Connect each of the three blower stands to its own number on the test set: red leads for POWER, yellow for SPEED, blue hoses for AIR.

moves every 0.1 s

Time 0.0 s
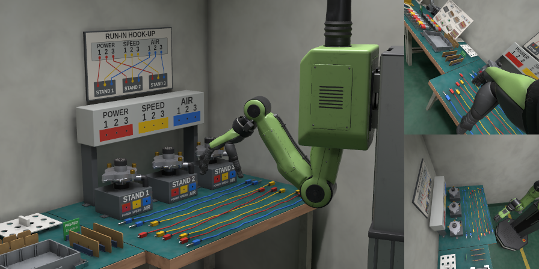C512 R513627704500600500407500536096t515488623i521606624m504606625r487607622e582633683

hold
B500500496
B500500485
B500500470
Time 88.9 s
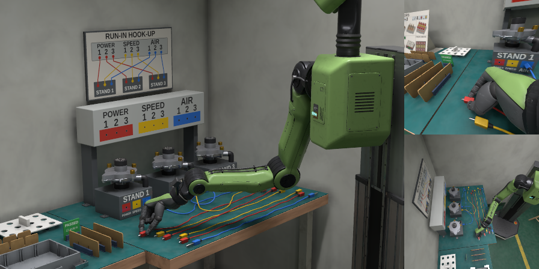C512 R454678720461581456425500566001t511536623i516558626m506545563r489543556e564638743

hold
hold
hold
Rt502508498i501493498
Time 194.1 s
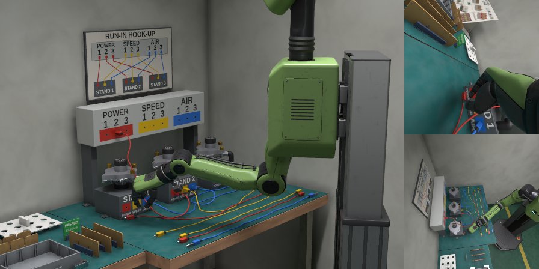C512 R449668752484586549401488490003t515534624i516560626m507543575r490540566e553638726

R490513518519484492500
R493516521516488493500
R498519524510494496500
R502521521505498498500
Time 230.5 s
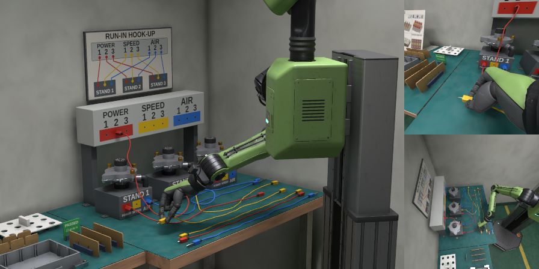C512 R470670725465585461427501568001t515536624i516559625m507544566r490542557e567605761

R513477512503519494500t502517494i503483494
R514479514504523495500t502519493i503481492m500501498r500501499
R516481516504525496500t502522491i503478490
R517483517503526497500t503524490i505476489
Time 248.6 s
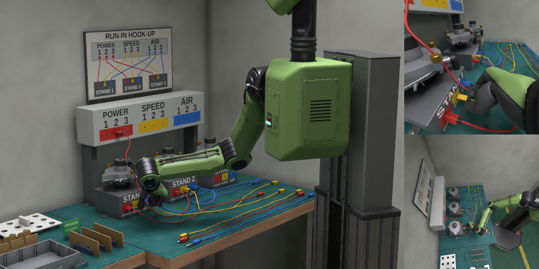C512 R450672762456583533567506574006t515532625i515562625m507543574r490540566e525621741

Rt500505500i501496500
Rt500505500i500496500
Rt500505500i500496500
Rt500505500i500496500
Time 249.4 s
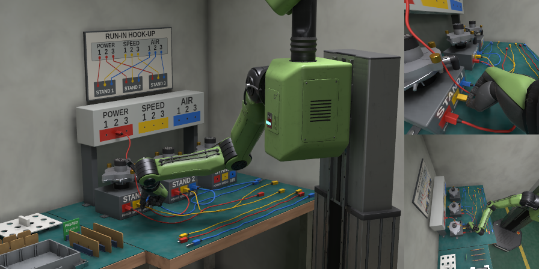C512 R450672762456583533567506574000t515539624i516556626m507543573r490540565e525621741

Rt504532485i506470484m500500497r500500497
Rm500500497r500500497
Rm500500497r500500497
R499500501m500500497r500500497
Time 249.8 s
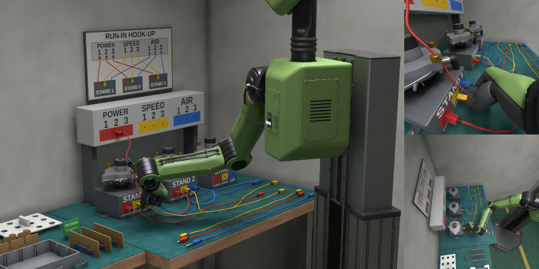C512 R450672762456583534567506574000t515540624i516555625m507544569r490540561e525621741

R497500502m500500497r500500497
R495499504
R493499505m500500497r500501498
R491499507
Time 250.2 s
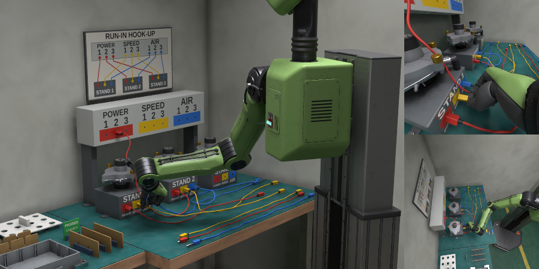C512 R450672763457584534568506573000t512540624i516556626m507544565r490541558e524621740

R490499508
R488498509m500501498r500501499
R487499510500499502500
R486499510
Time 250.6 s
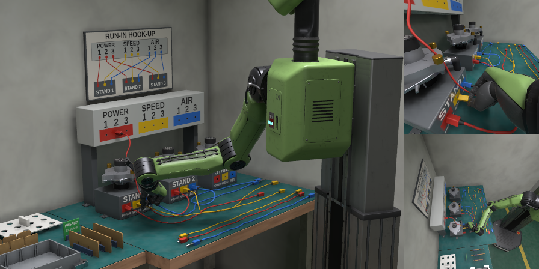C512 R450671763457584534568505573000t511541624i516556626m507545563r490542557e523621740

Rr500501499
hold
R487500509
R490500507
R494500505
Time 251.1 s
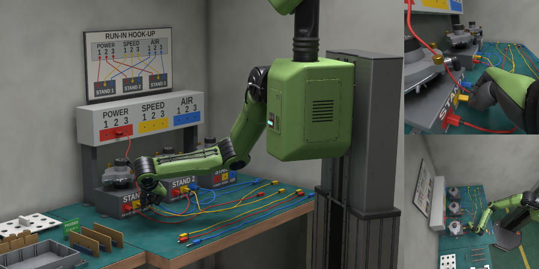C512 R450671763457584534568506573000t511541624i516557626m507545563r490543556e523621740

R496501503
R497501502
R497500502
hold
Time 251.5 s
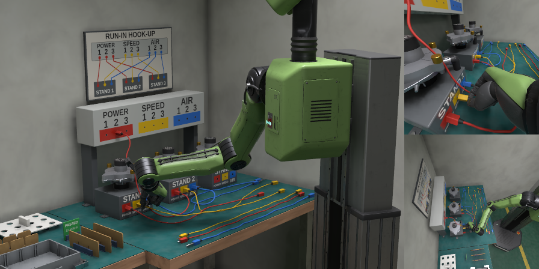C512 R450672763456583534568506573000t512541624i516556626m507545563r490543556e524621740

hold
Rt506527487i505473486m500500501r500500501
Rt505513494i503486493m500498503r500498504
Rt503496500i500501499m500500506r500498508
Rt503490500i499507500m500499506r500500507
Rt502489501i498508501r500499506
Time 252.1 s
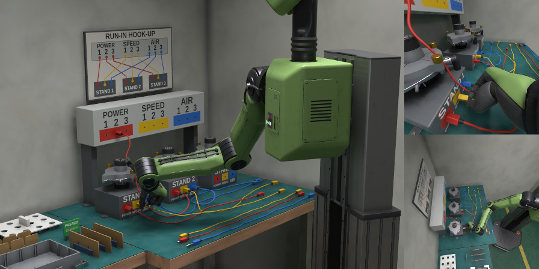C512 R450672763456583534568506573000t514536624i516559625m507544569r490541563e524621741

Rt502490501i499507501m499500502
Rt501496500i500503500m499500502
R501499499t500501500i500500499m500500502
Ri500499500m500500502
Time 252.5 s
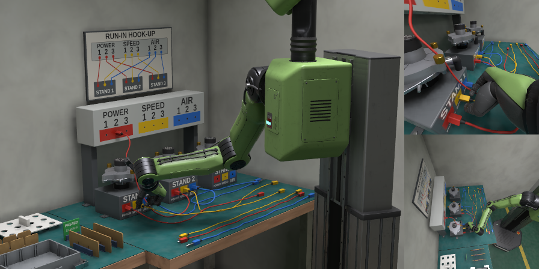C512 R449672763455583534567506574011t516528624i515565625m506544571r490540566e524621741

R501500499m500500502
R502501499m500500502
R503501498
hold
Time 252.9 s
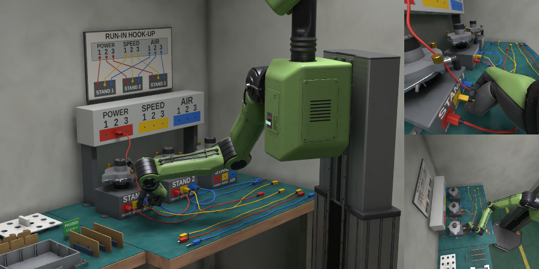C512 R450672763455583534567506574009t515530625i515564626m506543574r490540566e525621741

R501500499
hold
hold
Rt500504500i501495500
Rt500505500i501494500
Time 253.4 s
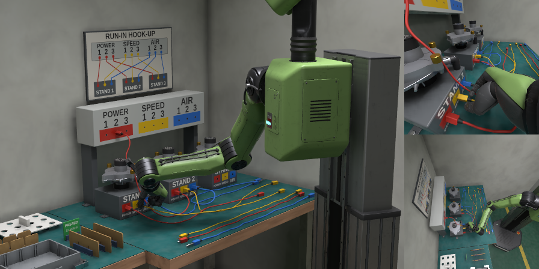C512 R450672763455583534567506574006t515532625i516561626m506543574r490540566e525621741

Rt500505500i501494500
Rt499505500i500494500
Rt499505500i500494500
Rt500501499i500497499
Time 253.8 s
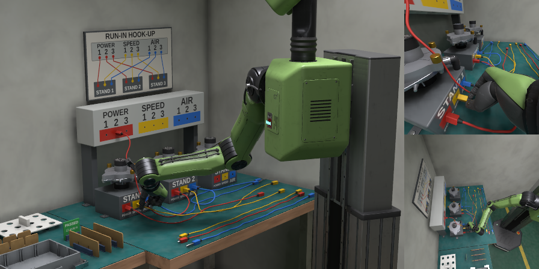C512 R450672763455583534567506574000t514536625i516557627m506543574r490540566e525621741

Rt501510497i502489496m500500499r500500499
Rt501512497i502487496m500500497r500500497
Rt501513497i502487496
Rt501513496i502486495m500500497r500500497
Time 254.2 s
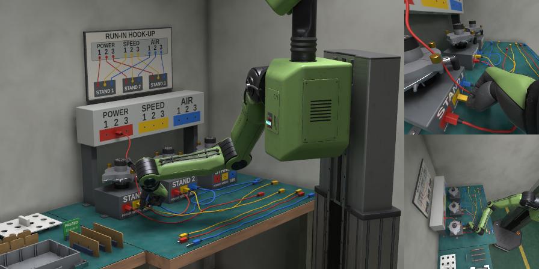C512 R450672762455583534567506574000t515538625i516555626m506544571r490540563e525621741

Rt502514495i503485494m500500497r500500497
R498500501t502515495i503484494m500500497r500500497
R497500502t502516494i503483493m500500497r500500497
R495499504t502517494i503481493m500500497r500501498
R492499506t502518493
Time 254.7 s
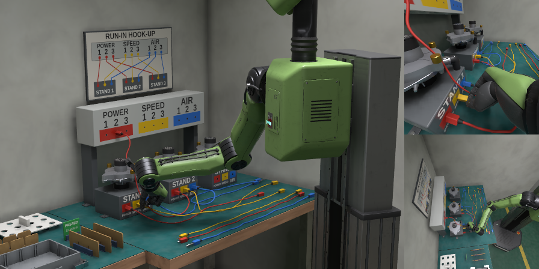C512 R450672763456583534568506573000t514538624i516555626m506544567r490541559e525621741

R490498507t503519493i504479492m500501498r500501499
R487498509t503520492i503477490
R486499511t504520492i505476490
R485499510
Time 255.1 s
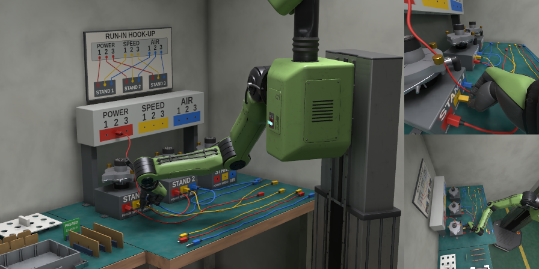C512 R449671763457584534568505573000t511539624i516557627m506545565r490542558e523621740

Ri505474489
Rt508522492i505473489
R494501506t510523491i506472487
R494501505t510524491i506471487r500501500
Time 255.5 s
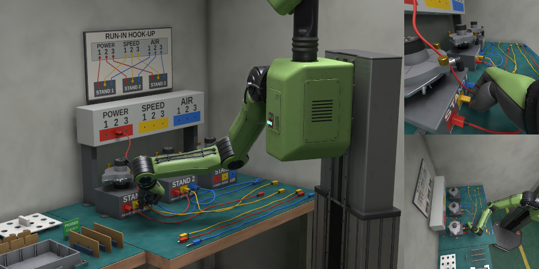C512 R448671764456583534568506573000t507539624i516558627m506545565r490542558e522621740

R497501502t510525490i506470486
R500501500t510526489i506469485r500501499
R502501498t509527488i506468485m500500499
R503501497t509529487i507467484
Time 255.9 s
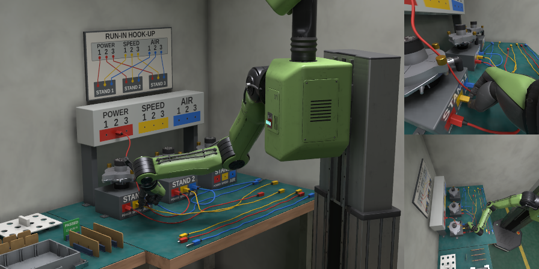C512 R448671764456583534568506573000t510538624i516557627m506545565r490543558e524621741

R503501497
Rt507531486i506466483m500500499r500500499
Rt507532485i507465482
hold
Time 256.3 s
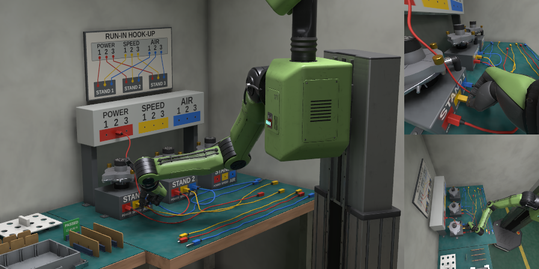C512 R449671763455583534568506573000t514539624i516554626m506545564r490543557e524621741

Rt505531485i507468483
Rt504522490i505477489m500500502r500499502
Rt502505497i501496497m500498504r500498506
Rt501492500i499509499m500499509r500497507
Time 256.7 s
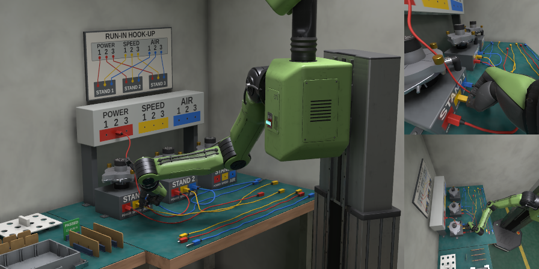C512 R449671763455583534567506574000t514538624i516555626m506544566r490541559e524621741

Rt501491500i499510499r500498507
Rt501491501i499510500r500500504
Rt500496500i499505500m500500502
Ri500501500
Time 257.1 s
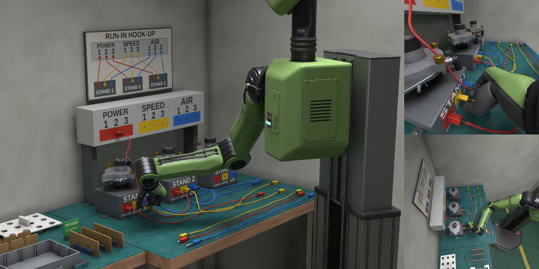C512 R449672763455583534567506574010t515529624i515565625m507544573r490540566e524621741

R501499500
R503495497501500500500
R506489493501500499500
R509483486501498498500
